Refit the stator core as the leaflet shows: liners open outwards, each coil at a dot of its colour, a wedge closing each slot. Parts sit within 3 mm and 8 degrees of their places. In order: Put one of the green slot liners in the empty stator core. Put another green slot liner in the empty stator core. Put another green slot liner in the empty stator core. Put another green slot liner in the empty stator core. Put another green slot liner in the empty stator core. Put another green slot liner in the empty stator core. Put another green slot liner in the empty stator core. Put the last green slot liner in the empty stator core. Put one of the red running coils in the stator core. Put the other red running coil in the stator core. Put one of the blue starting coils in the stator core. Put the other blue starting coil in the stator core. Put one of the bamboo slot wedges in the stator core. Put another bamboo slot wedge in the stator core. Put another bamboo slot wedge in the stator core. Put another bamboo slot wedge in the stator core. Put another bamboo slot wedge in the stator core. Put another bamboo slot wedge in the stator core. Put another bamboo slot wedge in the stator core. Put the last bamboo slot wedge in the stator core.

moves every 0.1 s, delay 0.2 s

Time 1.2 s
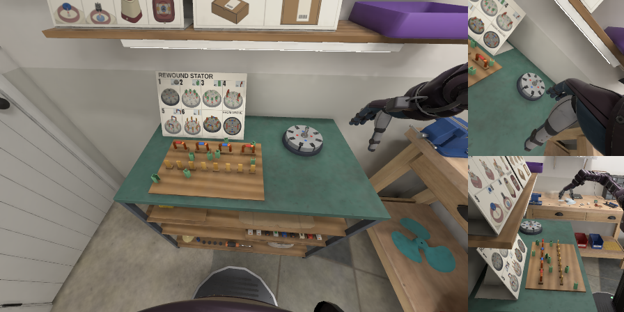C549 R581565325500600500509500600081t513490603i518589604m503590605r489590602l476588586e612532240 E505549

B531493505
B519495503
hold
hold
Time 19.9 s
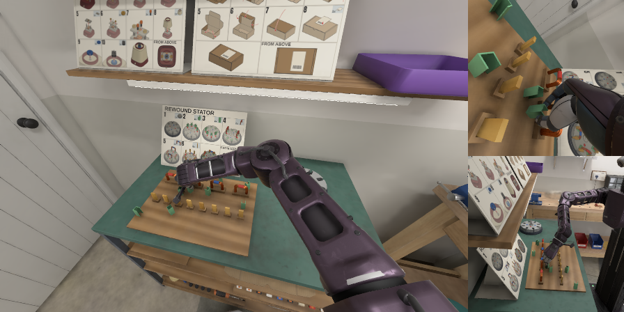C540 R453628356520594528419500559007t512525604i513553605m505536562r492534556l482533550e522559313 E493539

R499488499m500500497l501500498
R500478499r500500498l500500498
R500468499t500506499m500500497r500500498l500500498
R509465500
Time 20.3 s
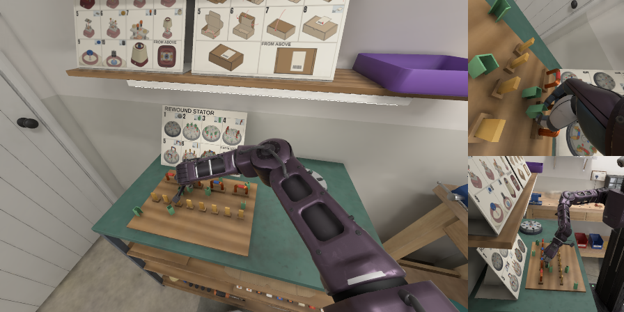C540 R452626356520594528419500559005t513526604i513551605m505536559r492534553l483533548e522558313 E493539

R525468503499500499500e525473502
R542476506498500498500e537475502
R551487507497500497500r500501499l500501499e543484501
R555495508497500497500e546490499
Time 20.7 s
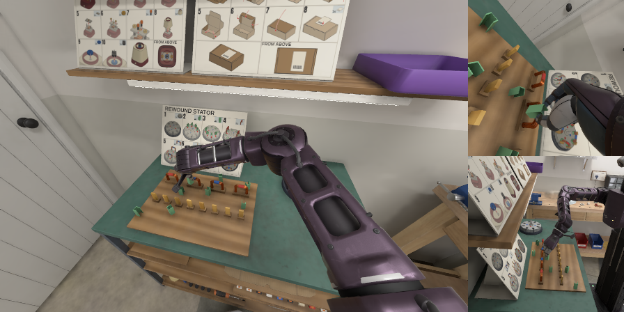C540 R457614356521594528419500559005t513526604i513552605m505537556r492534551l482533546e528548314 E493539

R556498508497500497500e547492496
R556497508497500497500e544492494
R555497507498500497500e542494492
R555498507498500497500e541496490
